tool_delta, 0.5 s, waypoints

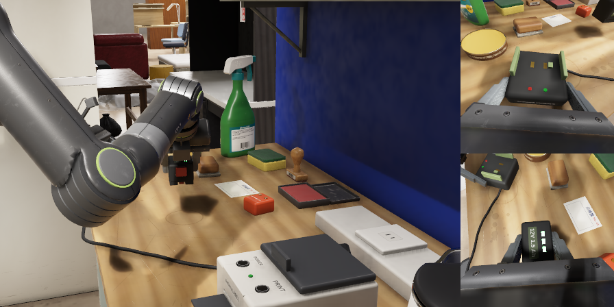R -106 328 1071, -8 79 61, 99 0 14, 50. L -276 391 1301, 81 55 -20, -24 0 -97, 100. Camera 1264, 0 27 96, 100 1 0

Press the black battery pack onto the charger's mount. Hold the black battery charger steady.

R652422607476500532486 L500500500500500500485
